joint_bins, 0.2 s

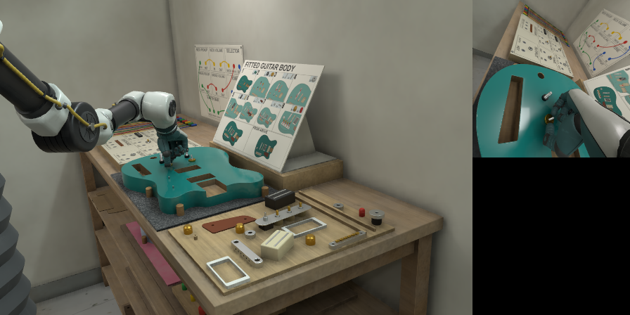R joints 39 1 54 8 -57 -13, 647 -224 892, 0 0 -100, 98 17 0, 7, tips 17 32 107, 18 63 108, 7 45 75, -10 41 67, -21 40 60. Torso joints 457. Base. Camera -462 -683 1272, 93 22 -30, 21 -98 -7

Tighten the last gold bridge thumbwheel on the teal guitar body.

128 128 129 128 128 128 23 128 123 130 127 134 130 128 128 128 128 128 128 128 128 128 128 128 128 128
